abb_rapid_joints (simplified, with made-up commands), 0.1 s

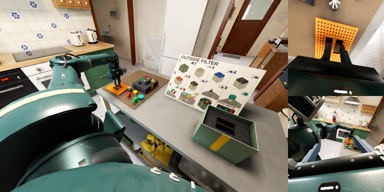R joints 58 29 -5 107 135 -88 136, 332 -126 423, -36 93 -7, 86 36 36, 110. L joints 111 83 -123 59 -82 81 -102, 363 678 49, 0 -1 -100, -97 -23 0, 27. Torso joints 356. Base. Head 48 39. Camera 87 64 455, 52 58 -63, 74 -67 0
T_ROB_R: MoveAbsJ [58.4,28.9,-5.5,106.9,135.0,-88.4,136.5], v10, fine, tool0;
T_ROB_R: g_MoveTo 110.0;
T_ROB_L: MoveAbsJ [111.1,83.3,-122.6,59.5,-81.7,81.4,-101.7], v10, fine, tool0;
T_ROB_L: g_MoveTo 26.6;
Set_torso [356.1];
Set_base [0.0,0.0,0.0];
Set_head [47.9,39.0];

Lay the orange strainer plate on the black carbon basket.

T_ROB_L: MoveAbsJ [110.4,82.9,-122.8,58.7,-81.2,80.6,-102.2], v60, fine, tool0;
Set_base [0.0,0.1,0.0];
